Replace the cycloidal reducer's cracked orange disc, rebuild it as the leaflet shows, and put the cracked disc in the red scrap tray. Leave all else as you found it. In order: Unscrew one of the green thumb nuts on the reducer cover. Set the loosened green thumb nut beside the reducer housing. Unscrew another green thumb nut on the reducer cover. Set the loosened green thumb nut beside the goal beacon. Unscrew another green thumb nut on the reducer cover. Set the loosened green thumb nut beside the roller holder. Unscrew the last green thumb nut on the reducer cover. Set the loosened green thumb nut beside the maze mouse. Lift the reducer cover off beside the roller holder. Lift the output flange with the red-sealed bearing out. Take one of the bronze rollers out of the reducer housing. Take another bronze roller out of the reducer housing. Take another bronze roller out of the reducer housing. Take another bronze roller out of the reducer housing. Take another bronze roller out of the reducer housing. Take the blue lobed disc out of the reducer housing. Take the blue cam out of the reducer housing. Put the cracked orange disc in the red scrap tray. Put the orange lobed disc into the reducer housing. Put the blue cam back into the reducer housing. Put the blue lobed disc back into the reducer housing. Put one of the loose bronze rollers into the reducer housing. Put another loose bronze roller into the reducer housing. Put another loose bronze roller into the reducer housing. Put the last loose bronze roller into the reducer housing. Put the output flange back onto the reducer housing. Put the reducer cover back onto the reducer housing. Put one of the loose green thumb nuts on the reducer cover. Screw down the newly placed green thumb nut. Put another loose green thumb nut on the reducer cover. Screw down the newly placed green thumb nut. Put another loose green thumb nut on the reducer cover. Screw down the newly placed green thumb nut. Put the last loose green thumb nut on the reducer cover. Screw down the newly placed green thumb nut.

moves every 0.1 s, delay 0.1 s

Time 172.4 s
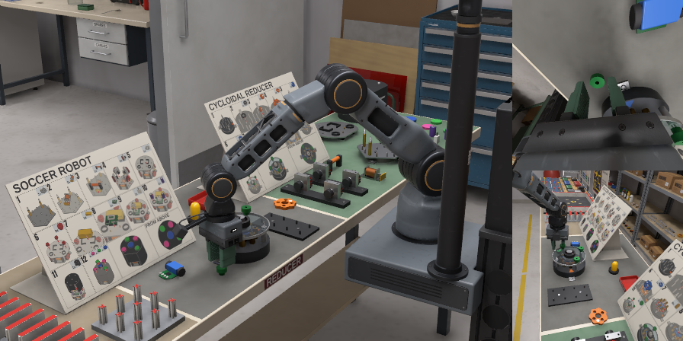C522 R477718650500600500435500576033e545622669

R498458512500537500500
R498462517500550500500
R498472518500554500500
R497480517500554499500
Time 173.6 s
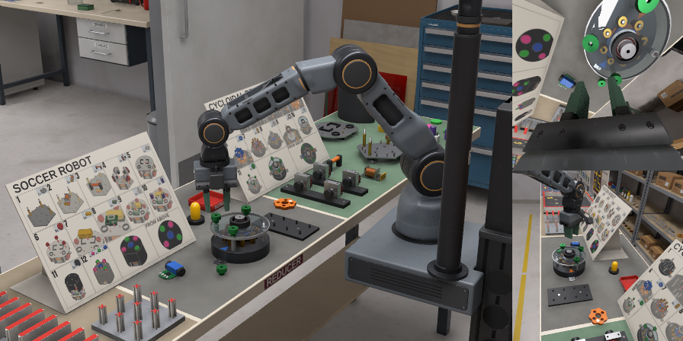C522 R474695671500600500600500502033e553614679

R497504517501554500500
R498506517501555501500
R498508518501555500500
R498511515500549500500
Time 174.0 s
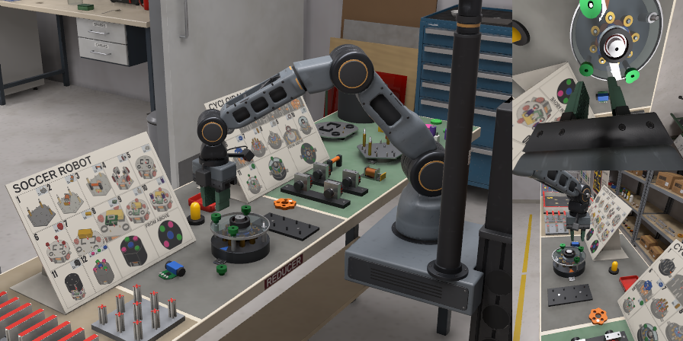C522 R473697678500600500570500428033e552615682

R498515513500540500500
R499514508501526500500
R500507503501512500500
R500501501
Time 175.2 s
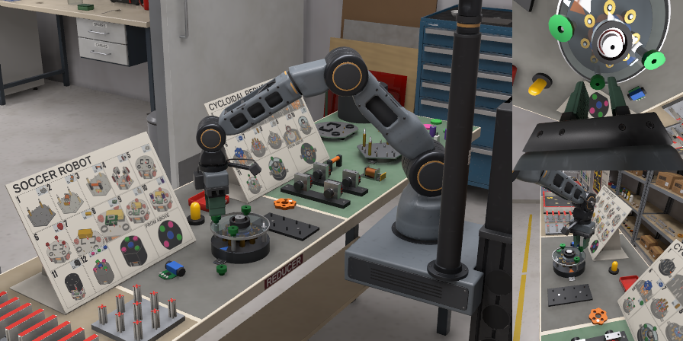C522 R472703683500600500525500403033e549617684

R501517499
R501513499
R500504500500500500485
hold
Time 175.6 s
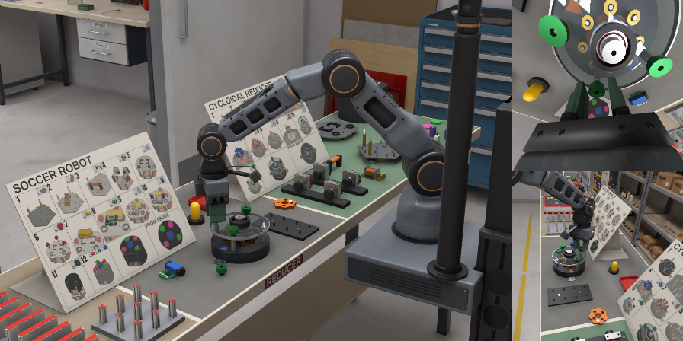C522 R473707683500600500525500403033e548618684

hold
R500500500
hold
hold
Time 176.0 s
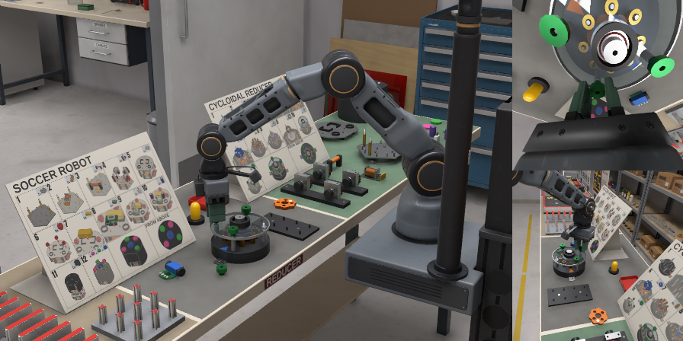C522 R472707683500600500525500403024e548618684

R500500499500496500500
R500500499499475500500
R500500499499452500500
R500500499499443500500
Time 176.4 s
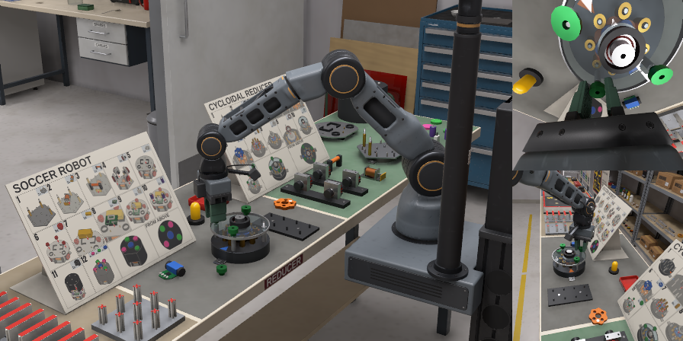C522 R472707683500600500548500413024e548618684

R500500499499441500500
R500500500499440500500
R500500500499441500500
R500500500499441499500
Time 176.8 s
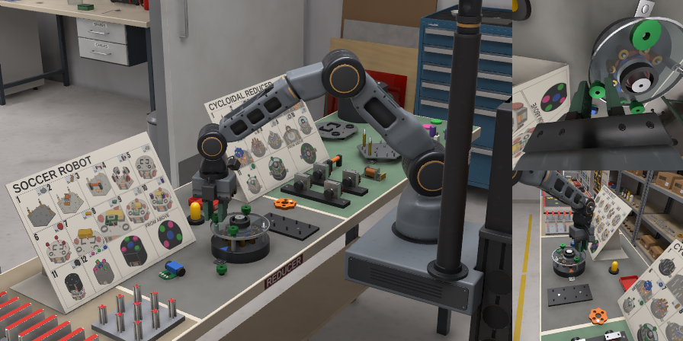C522 R472707683500600501599500483024e548618684

R500500500499442499500
R500500500499442500500
R500500500499441500500
R500500500500441500500
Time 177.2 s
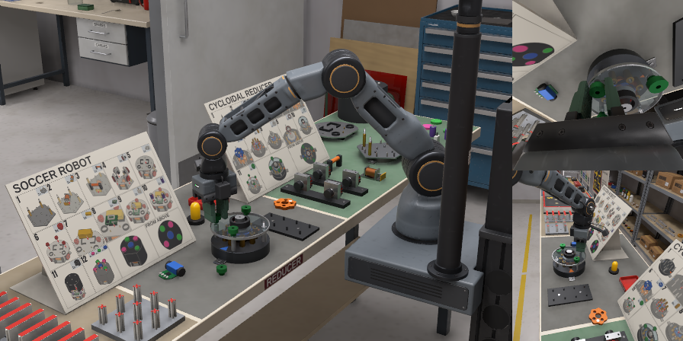C522 R473707683500600500575500566024e548618684

R500500500500441500500
R500500499499441500500
R500500499499440500500
R500500499499440500500
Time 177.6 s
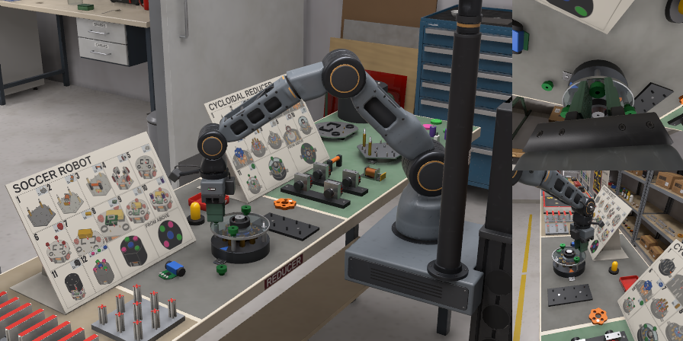C522 R473707683500600500496500600024e548618684

R500500499499441500500
R500500499499441500500
R500500499499441500500
R500500499499441500500
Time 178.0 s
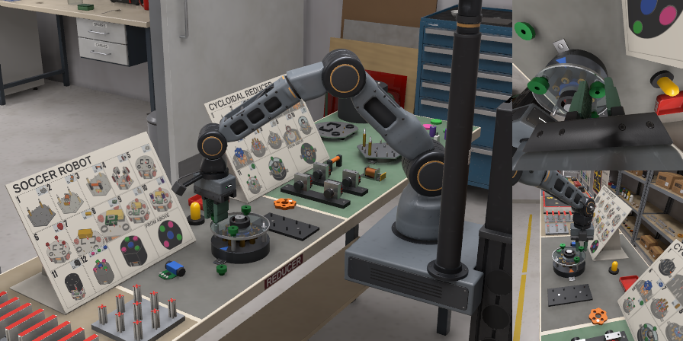C522 R473707683500600500419500559024e548618684

R500500499500441500500
R500500499500441499500
R500500499499441499500
R500500499499441500500
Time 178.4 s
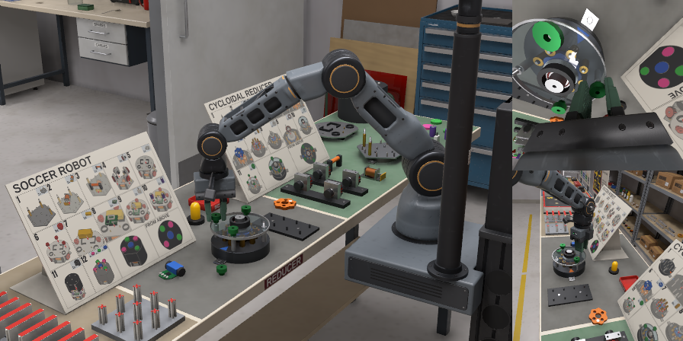C522 R472707683500600500403500474024e548618684

R500500499499442500500
R500500499499441500500
R500500499499444500510
R500500499500465500506
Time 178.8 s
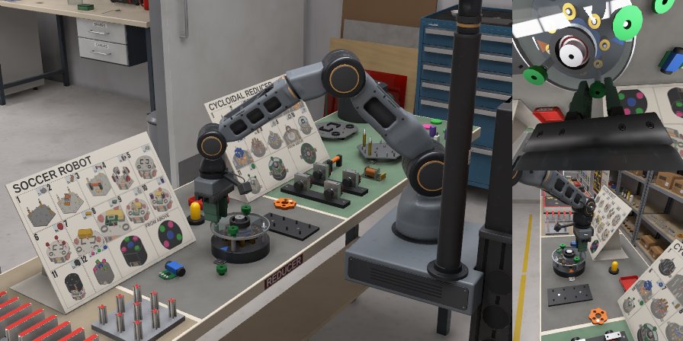C522 R472707683500600500459500409024e548618684

R500500499500488500500
hold
hold
hold
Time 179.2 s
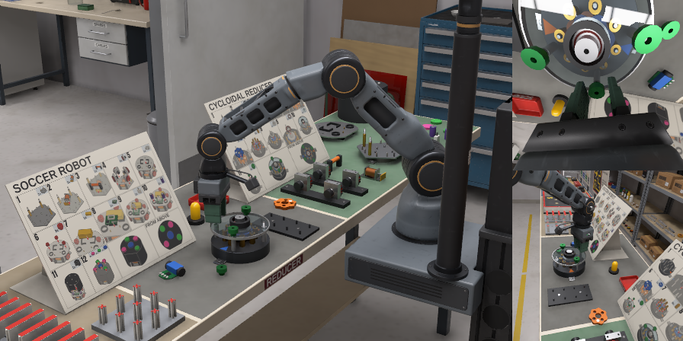C522 R472707683500600500478500402030e548618684

R500500501500505500500
R500500501500525500500
R500500501500547500500
R500500500500557500500
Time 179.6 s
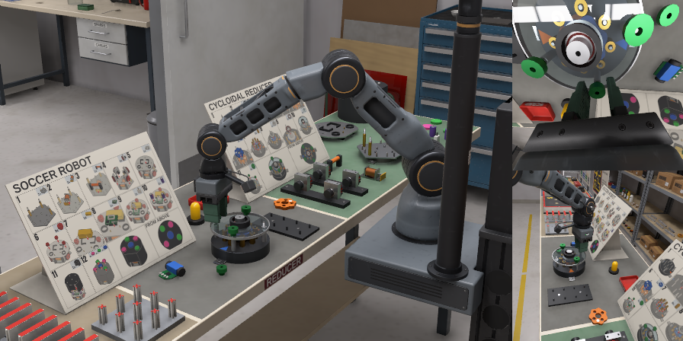C522 R472707683500600500454500411030e548618684

R500500500501558500500
R501500500501559500500
R500500500501559500500
R500499500500559500500
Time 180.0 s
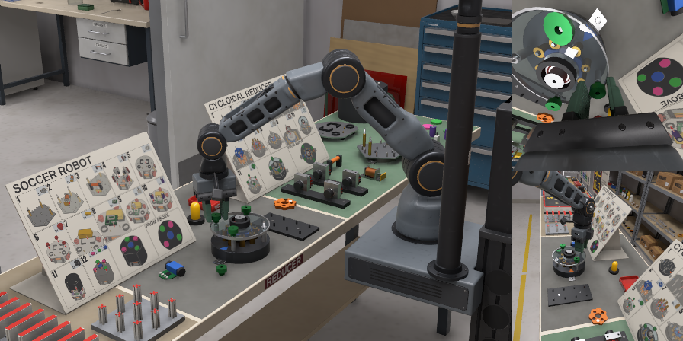C522 R473707683500600500402500480030e548618684

R500500500500560500500
R500500500501559500500
R500500500501558500500
R500500500500559500500
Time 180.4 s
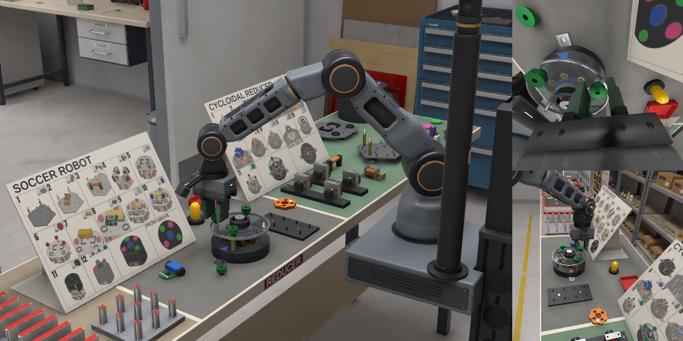C522 R472707683500600500423500563030e548618684

R500500500500560500500
R500500500501559500500
R500500500501558500500
R500499500500559500500
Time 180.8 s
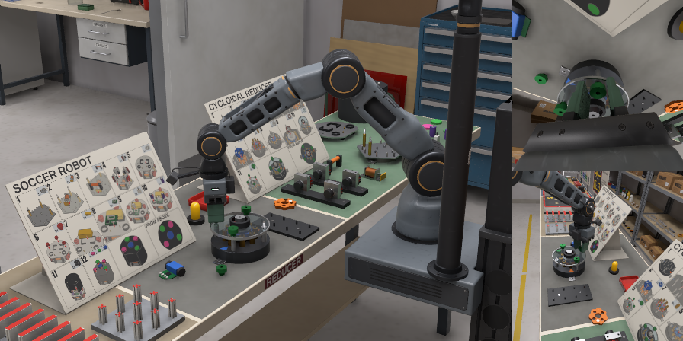C522 R472707683500600500501500600030e548618684

R500500500500560500500
R500500500501559500500
R500500500501559500500
R500500500500559500500
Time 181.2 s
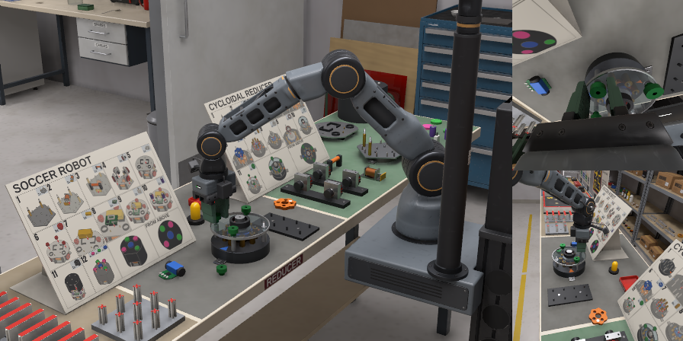C522 R472707683500600500579499562030e548618684

R500500500500559500500
R500500500501559500500
R501499500501559500500
R501500500501560501500
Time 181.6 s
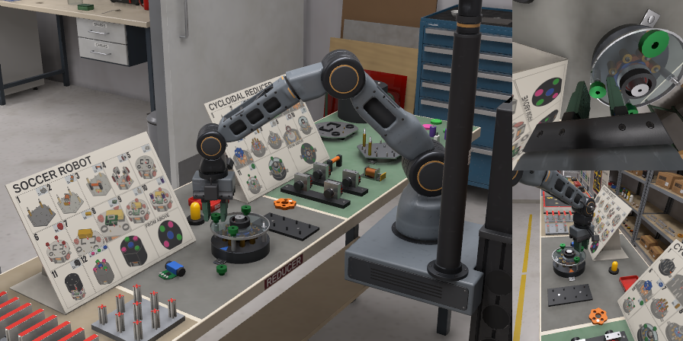C522 R472707683501600500597500477030e548618684

R500500500501555501488
R500500500500534500500
hold
hold
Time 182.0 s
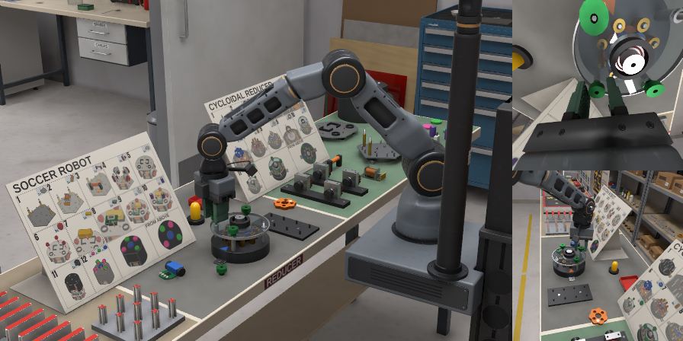C522 R473707683500600500564500423030e548618684

hold
hold
hold
hold
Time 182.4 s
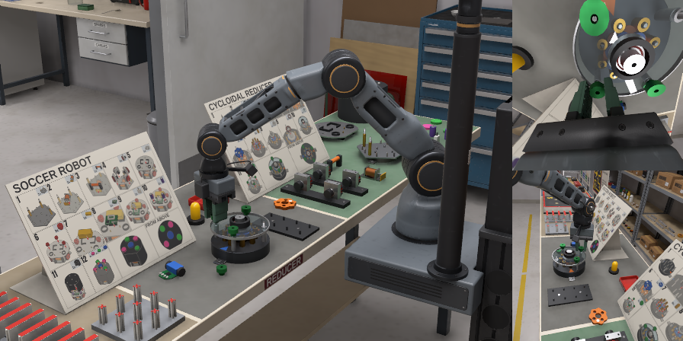C522 R472707683500600500564500423023e548618684

R500500499500476500500
R500500499499451500500
R500500499499442500500
R500500499499441500500
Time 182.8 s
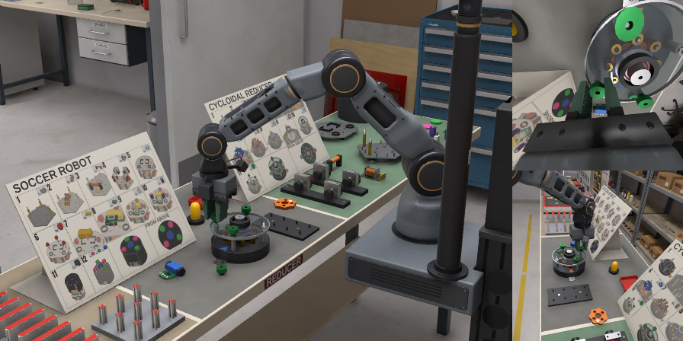C522 R472707683500600500592500461022e548618684

R500500499499441500500
R500500499499441499500
R500500499499440499500
R500500499499440500500
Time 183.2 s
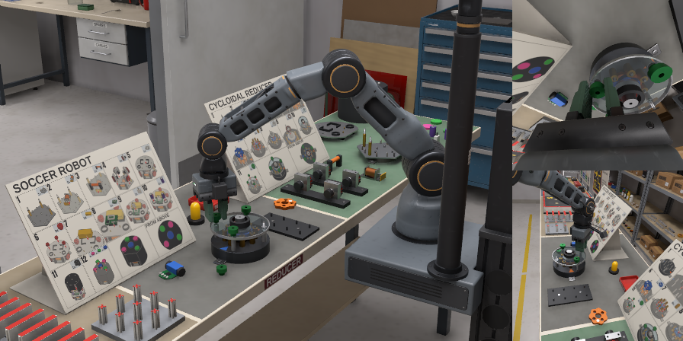C522 R473707683500600500588500547022e548618684

R500500499499441500500
R500500499499441500500
R500500499499441500500
R500500499499440500500
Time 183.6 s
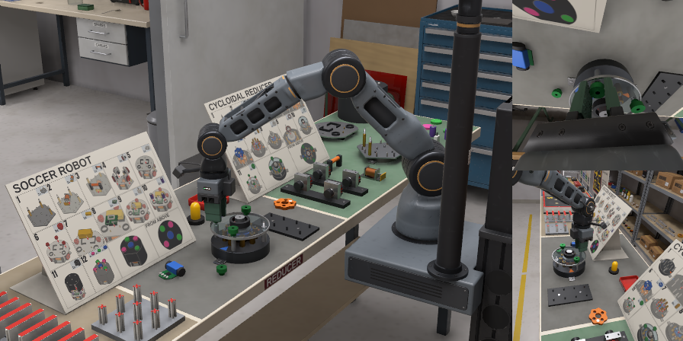C522 R473707683500600500519500598022e548618684

R500500499499440500500
R500500499499440500500
R500500499499441500500
R500500499499441500500
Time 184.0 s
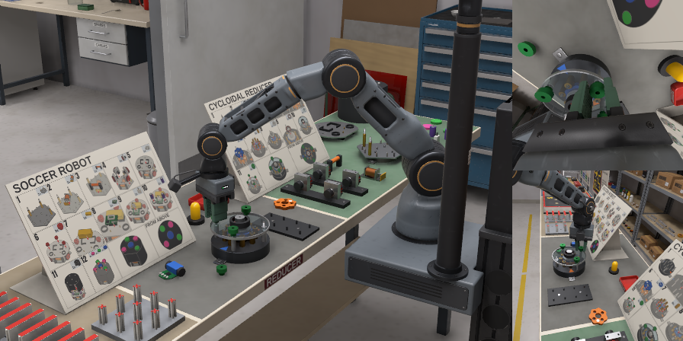C522 R473707683500600500435500576022e548618684

R500500499499440499500
R500500499499441499500
R500500499499441500500
R500500499499440500500
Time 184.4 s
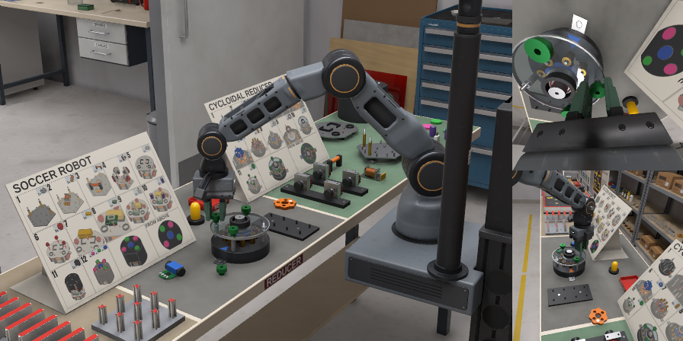C522 R472707683500600500400500497022e548618684

R500500499499440500500
R500500499499440500500
R500500499499441499500
R500500499499445499510
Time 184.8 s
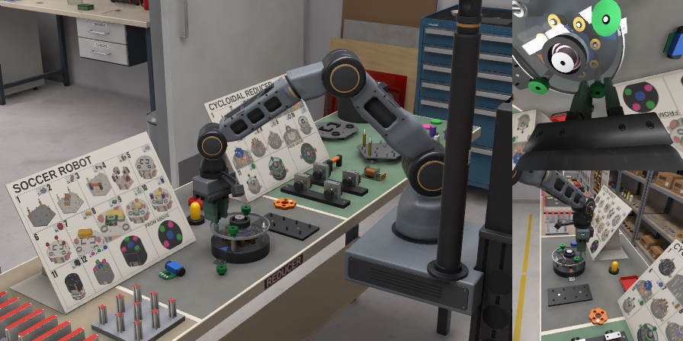C522 R472707683500600500440500420022e548618684

R500500499499465500508
hold
R500500499500498500500
hold
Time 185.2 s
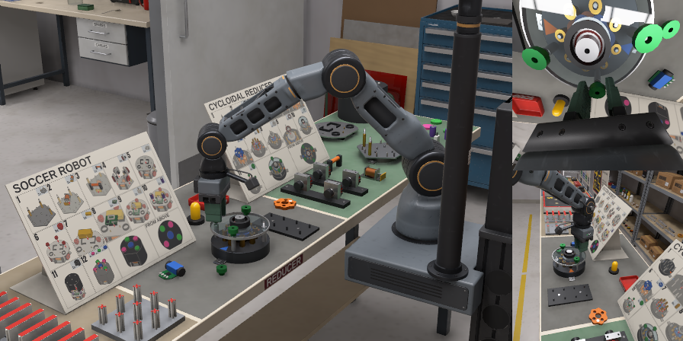C522 R472707683500600500478500402031e548618684

hold
R500500501500505500500
R500500501500525500500
R500500501500547500500
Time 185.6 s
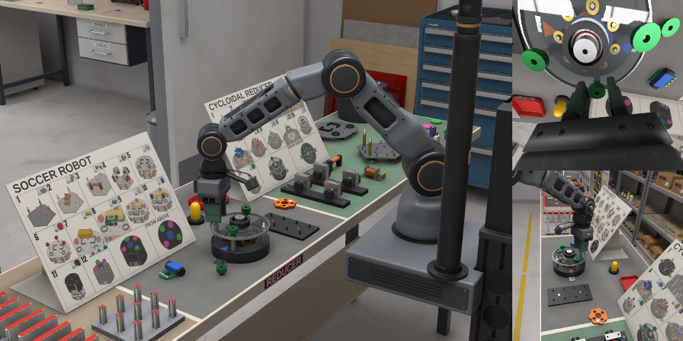C522 R472707683500600500471500404030e548618684

R500499500500557500500
R500499500501558500500
R500500500501560500500
R500500500500559500500
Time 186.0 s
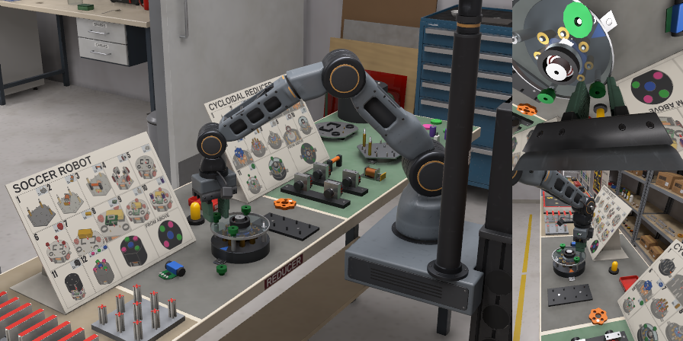C522 R472707683500600500409500459030e548618684

R500500500500558500500
R500500500501559500500
R500500500501559500500
R500500500501558500500
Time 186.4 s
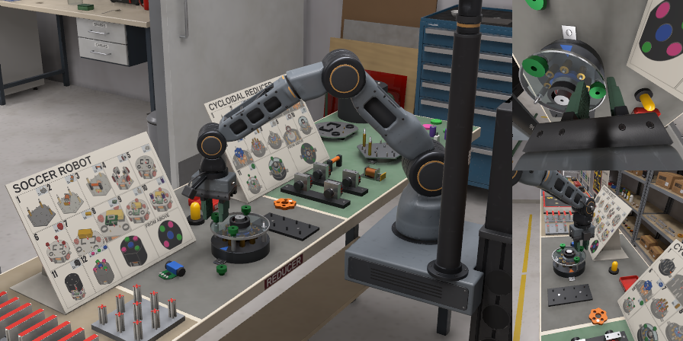C522 R472707683500600500411500546030e548618684

R500500500500558500500
R500500500500559500500
R501500500501559500500
R500500500501559500500
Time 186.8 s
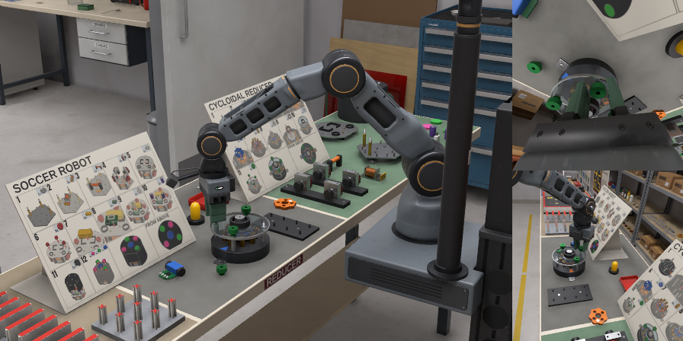C522 R472707683500600500480500598030e548618684

R500500500500559500500
R500500500500559500500
R500500500501558500500
R500499500501558500500
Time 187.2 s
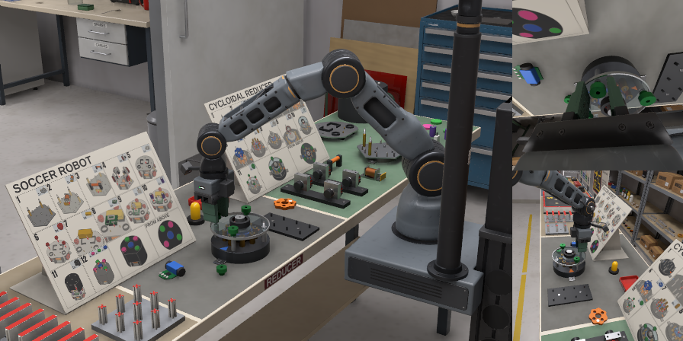C522 R472707683500600500564500577030e548618684

R500500500500559500500
R500500500500560501500
R500500500501558500500
R500499500501558500500
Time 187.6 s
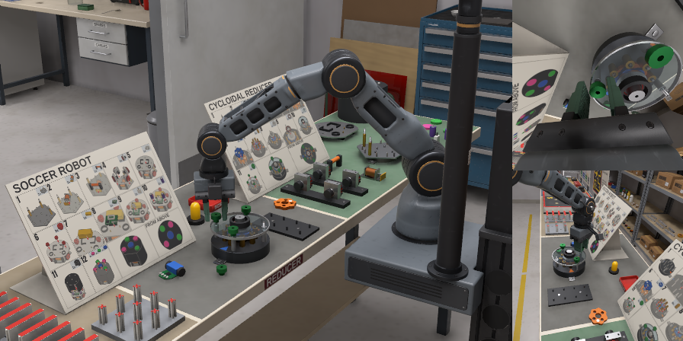C522 R472707683500600500600500498030e548618684

R500500500501558500500
R500500500500555500488
R500500500500534500500
R500500500500512500500
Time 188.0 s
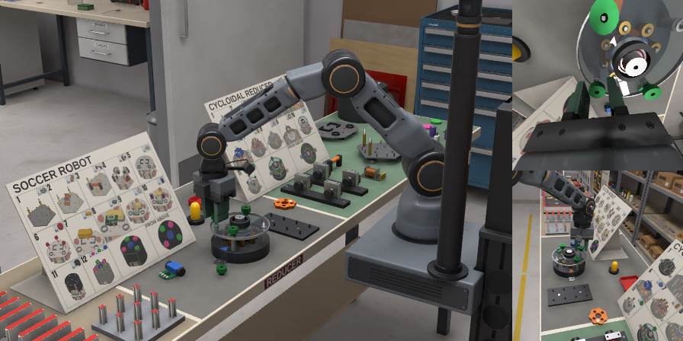C522 R472707683500600500568500426030e548618684

hold
hold
hold
hold
hold
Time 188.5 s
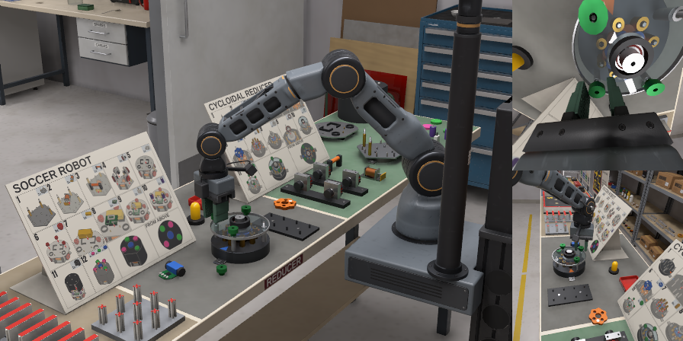C522 R472707683500600500564500423030e548618684

hold
R501500500
R501500500500496500500
R501500500500475500500
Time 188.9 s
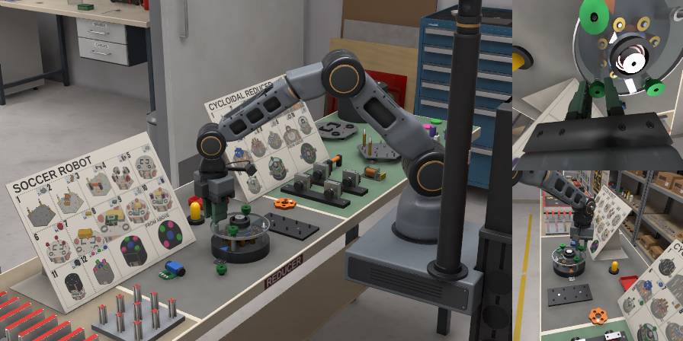C522 R472707683500600500565500424023e548618684

R501500500500453500500
R501500500499444500500
R501500500499442500500
R500500500500441500500
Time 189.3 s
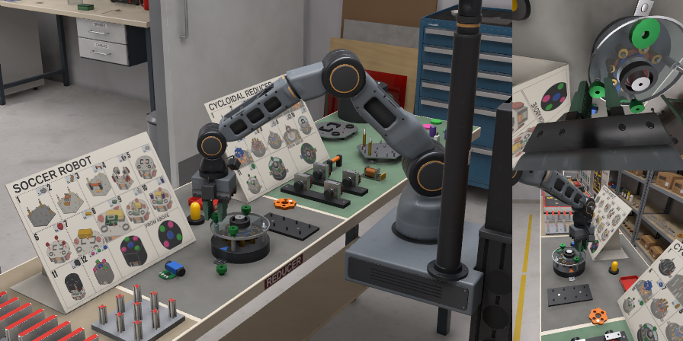C522 R472707683500600500598500482023e548618684

R500500500500440500500
R500500500499441500500
R500500500499441500500
R500500500500441500500
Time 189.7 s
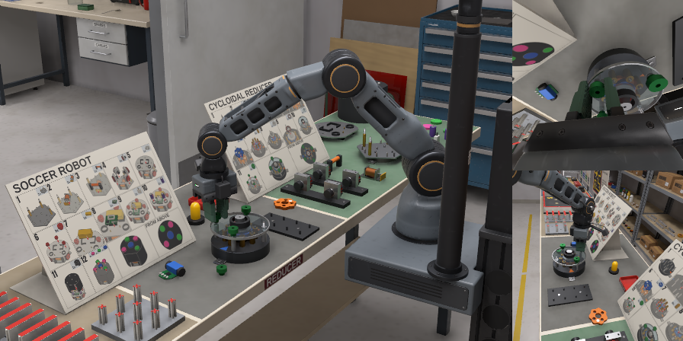C522 R473707683500600500575500566023e548618684

R499500500500441500500
R499500500500441500500
R500500500499441500500
R499500499499441500500
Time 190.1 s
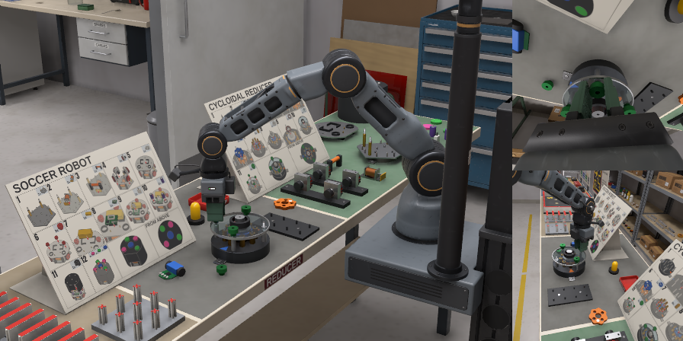C522 R473707683500600500496500600023e548618684

R499500499499441500500
R500500499499441500500
R500500499499441500500
R500500499500440500500
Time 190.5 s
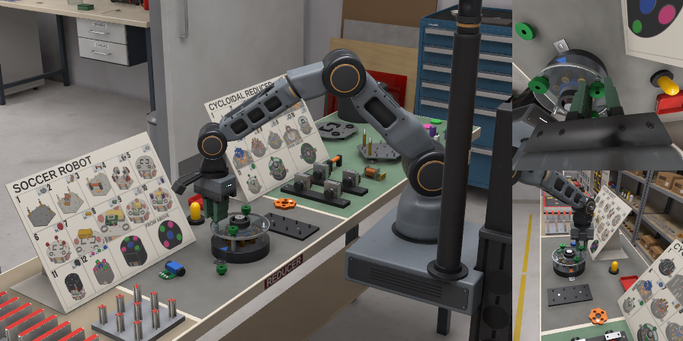C522 R473707683500600500420500560023e548618684

R500500499500440500500
R500500499499441499500
R500500499499442499500
R500500499499441500500
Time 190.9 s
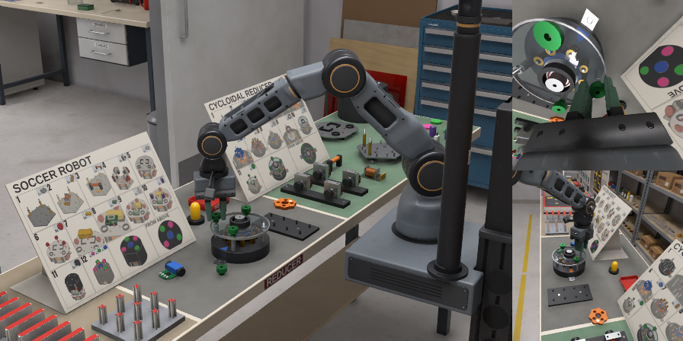C522 R472707683500600500403500474023e548618684

R500500499499441500500
R500500499499440500500
R501500499499445500510
R501500499500466500507
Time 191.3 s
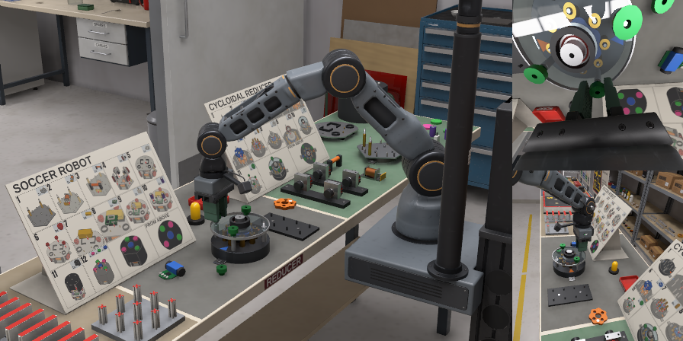C522 R472707683500600500459500409023e548618684

R501500499500488500500
hold
R500500501
hold
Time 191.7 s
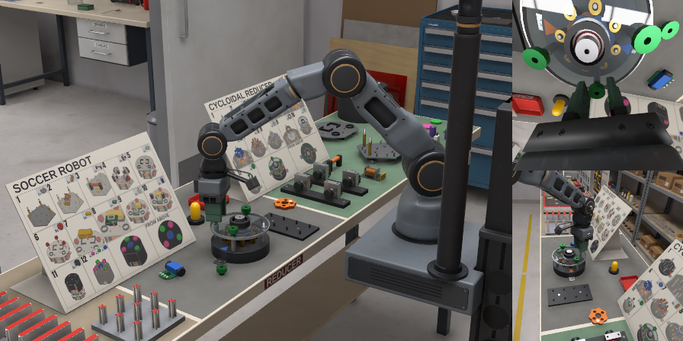C522 R473707683500600500478500402030e548618684

hold
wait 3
R500500500500525500500
R500500500500549500500
R500500500500558500500
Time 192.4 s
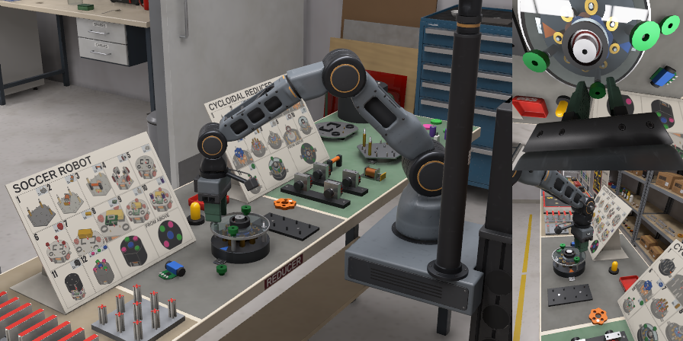C522 R473707683500600500463500407030e548618684

R500500500500559500500
R500500500501559500500
R500500500501558500500
R500500499500558500500
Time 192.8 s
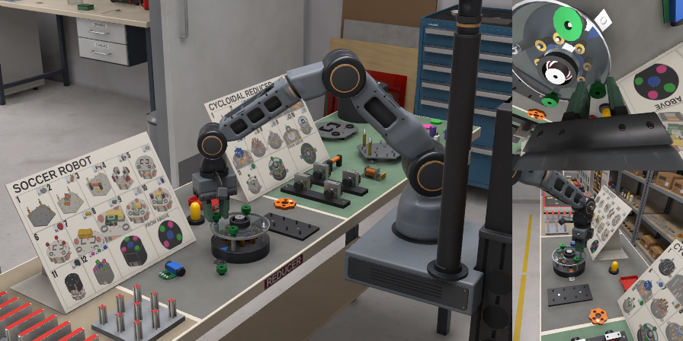C522 R473707683500600500405500470030e548618684

R500500500500558500500
R500499500500559500500
R500500500501559500500
R500500500501559500500
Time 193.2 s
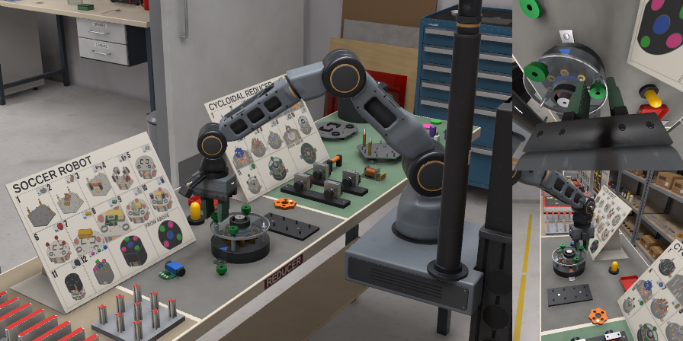C522 R473707683500600500417500555030e548618684

R500500500500559500500
R500499500500559500500
R500500500500559500500
R500500500500558500500
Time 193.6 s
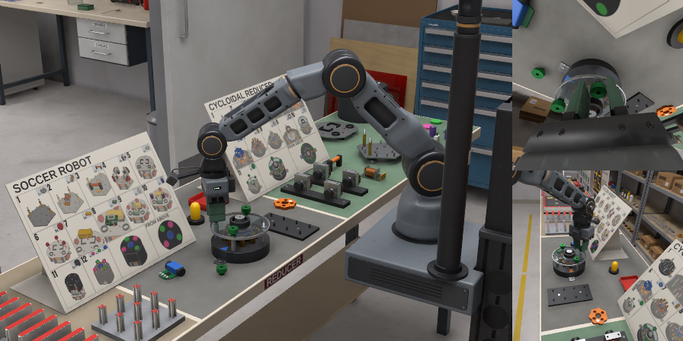C522 R473707683500600500491500600030e548618684

R500500501501558500500
R500500501501560500500
R500500500500559500500
R500500500500559500500
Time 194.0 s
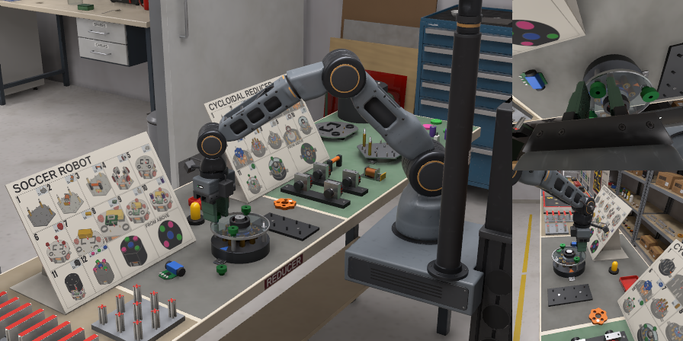C522 R472707683500600500572500570030e548618684

R500500500501559500500
R500500500501559500500
R500500500500558500500
R500499500500560500500
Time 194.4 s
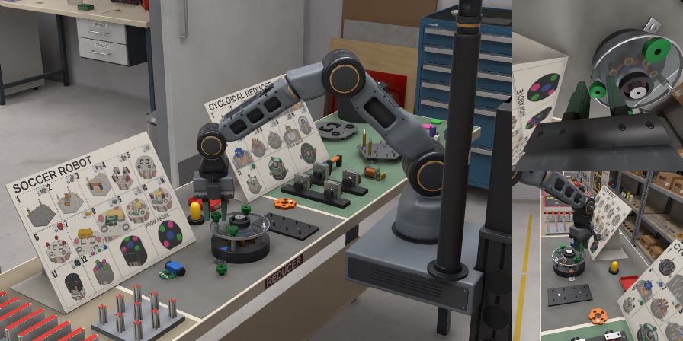C522 R472707683500600500599500489030e548618684

R500500500501555500488
R500500500501534500500
R500500500500513500500
hold
